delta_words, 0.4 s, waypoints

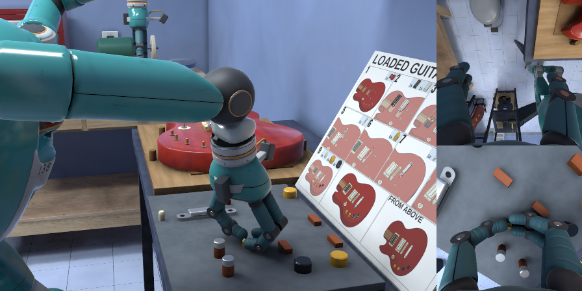R 44 349 668, 15 97 21, 81 0 -58, 2, tips 0 -11 129, 12 8 130, -12 9 131. L -224 183 1460, 0 100 0, 13 0 -99, 126, tips 0 75 145, 12 -74 147, -12 -74 147. Base. Camera 1209, 0 29 96, 100 0 0

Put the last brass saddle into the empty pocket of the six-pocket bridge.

R up 5 close 2t500502499i500498500m500497499 L right 0 B500500500
